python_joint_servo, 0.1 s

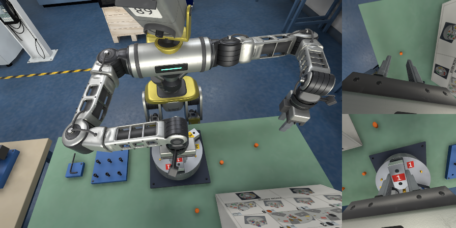R joints 82 17 -79 105 -96 100 87, 376 -10 148, 0 0 -100, -1 -100 0, 35. L joints 106 98 -96 126 -86 100 -82, 289 400 181, 0 0 -100, 93 -36 0, 42. Torso joints 394. Base. Camera 610 -21 757, -59 0 -81, 9 99 -6
right.servo_j([1.427, 0.300, -1.386, 1.824, -1.668, 1.744, 1.515])
right.gripper.move(0.035)
left.servo_j([1.852, 1.702, -1.668, 2.201, -1.494, 1.743, -1.436])
left.gripper.move(0.042)
torso.move(0.394)
base.move(0.000, 0.000, 0.000)

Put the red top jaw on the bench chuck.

right.servo_j([1.419, 0.302, -1.394, 1.824, -1.679, 1.735, 1.512])
right.gripper.move(0.025)
left.servo_j([1.851, 1.703, -1.668, 2.202, -1.494, 1.742, -1.436])
